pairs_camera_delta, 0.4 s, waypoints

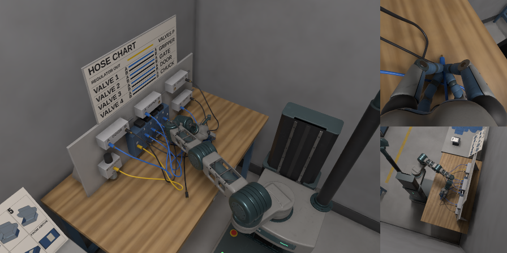R 103 69 1547, 51 33 79, -7 94 -35, 9, tips 0 -13 155, 11 0 155, 0 14 155, -13 0 155. Base. Camera 1146, 1 -73 -69

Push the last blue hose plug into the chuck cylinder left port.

position x=+3 y=-25 z=-23 rotation rx=+5.4 ry=+5.8 rz=-6.2 grip=+3 thumb thumb_x=+0 thumb_y=-4 thumb_z=+2 index index_x=+4 index_y=+0 index_z=+2 middle middle_x=+0 middle_y=+2 middle_z=+2 ring ring_x=-2 ring_y=+0 ring_z=+2 | base forward=+0 left=+0 turn_left=+0.0
